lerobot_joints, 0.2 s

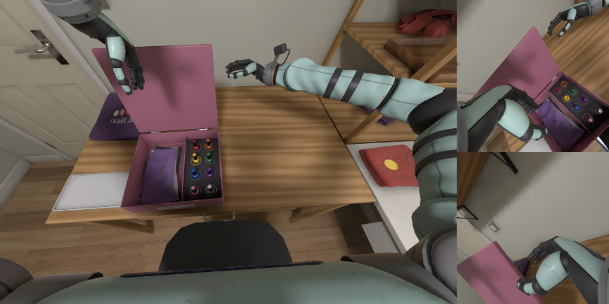R joints 78 58 -73 94 130 -8 52, 593 -37 312, -6 98 -17, 99 4 -16, 39, tips 13 14 104, 18 66 105, 3 66 105. L joints 129 74 -95 112 145 -101 95, 408 172 397, -42 -2 -91, -90 -4 42, 32, tips 12 -17 104, 18 -61 105, 4 -62 105. Torso joints 258. Base. Head -3 52. Camera 124 -4 590, 52 -3 -85, -5 -100 1
{"right_j1.pos": 77.7, "right_j2.pos": 58.3, "right_j3.pos": -73.4, "right_j4.pos": 93.6, "right_j5.pos": 130.0, "right_j6.pos": -8.0, "right_j7.pos": 51.9, "right_grip.pos": 49, "right_thumb_x.pos": 12.6, "right_thumb_y.pos": 13.7, "right_thumb_z.pos": 103.9, "right_index_x.pos": 17.9, "right_index_y.pos": 65.5, "right_index_z.pos": 105.0, "right_middle_x.pos": 3.4, "right_middle_y.pos": 65.7, "right_middle_z.pos": 105.2, "left_j1.pos": 129.0, "left_j2.pos": 73.9, "left_j3.pos": -95.0, "left_j4.pos": 112.0, "left_j5.pos": 144.6, "left_j6.pos": -100.8, "left_j7.pos": 94.5, "left_grip.pos": 40, "left_thumb_x.pos": 12.5, "left_thumb_y.pos": -16.7, "left_thumb_z.pos": 104.5, "left_index_x.pos": 17.7, "left_index_y.pos": -61.3, "left_index_z.pos": 105.2, "left_middle_x.pos": 3.6, "left_middle_y.pos": -61.8, "left_middle_z.pos": 105.0, "t1.pos": 258.5, "forward.pos": 0.0, "left.pos": 0.0, "turn_left.pos": 0.0, "pan.pos": -3.1, "tilt.pos": 52.0}

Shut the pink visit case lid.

{"right_j1.pos": 78.0, "right_j2.pos": 58.0, "right_j3.pos": -73.8, "right_j4.pos": 93.4, "right_j5.pos": 129.9, "right_j6.pos": -7.7, "right_j7.pos": 52.0, "right_grip.pos": 49, "right_thumb_x.pos": 12.7, "right_thumb_y.pos": 13.4, "right_thumb_z.pos": 103.9, "right_index_x.pos": 17.8, "right_index_y.pos": 65.7, "right_index_z.pos": 105.0, "right_middle_x.pos": 3.4, "right_middle_y.pos": 65.7, "right_middle_z.pos": 105.2, "left_j1.pos": 129.0, "left_j2.pos": 73.9, "left_j3.pos": -95.0, "left_j4.pos": 111.9, "left_j5.pos": 144.7, "left_j6.pos": -100.8, "left_j7.pos": 94.5, "left_grip.pos": 41, "left_thumb_x.pos": 12.6, "left_thumb_y.pos": -16.5, "left_thumb_z.pos": 104.5, "left_index_x.pos": 17.7, "left_index_y.pos": -61.6, "left_index_z.pos": 105.3, "left_middle_x.pos": 3.6, "left_middle_y.pos": -62.4, "left_middle_z.pos": 105.1, "t1.pos": 258.5, "forward.pos": 0.0, "left.pos": 0.0, "turn_left.pos": 0.0, "pan.pos": -3.2, "tilt.pos": 52.0}
